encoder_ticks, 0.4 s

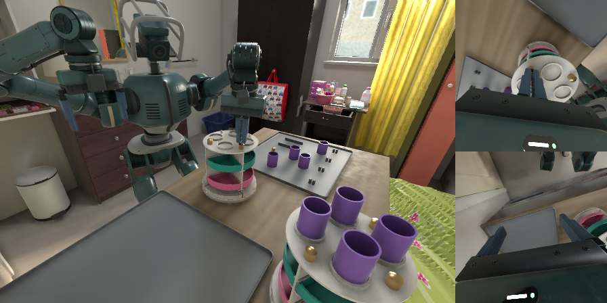R joints 134 56 -99 105 -58 110 38, 370 -261 1068, 0 0 -100, -26 96 0, 110. L joints 118 5 -108 49 -59 97 -13, 562 53 1011, 0 0 -100, -81 -59 0, 4. Torso joints 258. Base. Camera 970 -287 1240, -72 52 -46, 57 82 2
3575,2682,923,3245,1387,3298,2479,110,3386,2103,819,2601,1372,3154,1903,4,258,0,0,2048

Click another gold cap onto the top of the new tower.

3575,2682,923,3245,1387,3298,2479,110,3383,2105,818,2607,1371,3149,1905,0,258,0,0,2048
